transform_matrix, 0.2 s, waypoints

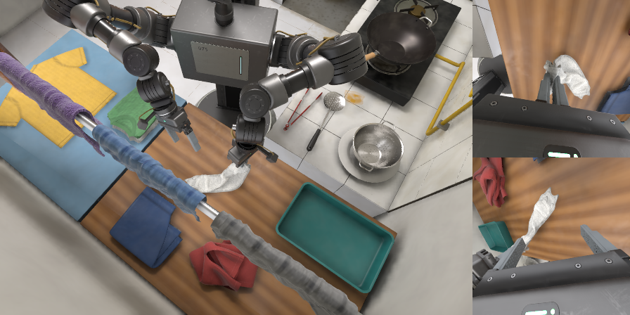R 492 -31 912, 35 39 -85, -34 -79 -50, 110. L 509 165 884, 8 -7 -99, 83 -54 10, 7. Base. Camera 841 224 1751, -37 -9 -93, -22 98 -1
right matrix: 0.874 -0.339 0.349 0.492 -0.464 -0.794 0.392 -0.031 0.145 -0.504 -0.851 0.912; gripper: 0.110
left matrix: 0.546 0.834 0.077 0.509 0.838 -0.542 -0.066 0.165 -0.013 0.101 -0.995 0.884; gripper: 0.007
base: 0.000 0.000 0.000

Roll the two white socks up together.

right matrix: 0.920 -0.169 0.352 0.490 -0.316 -0.853 0.416 -0.027 0.230 -0.494 -0.838 0.916
left matrix: 0.533 0.845 0.047 0.512 0.846 -0.531 -0.046 0.163 -0.014 0.064 -0.998 0.898; gripper: 0.005
